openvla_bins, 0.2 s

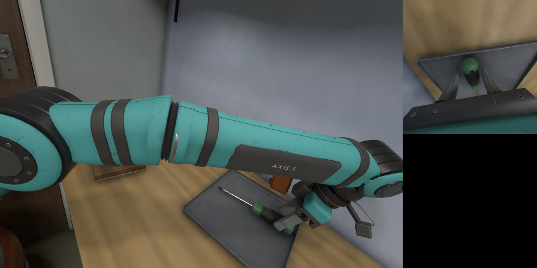R 206 211 461, -48 66 58, -54 30 -79, 51. Camera 389, 19 -87 -45

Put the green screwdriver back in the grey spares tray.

128 107 115 120 132 117 117
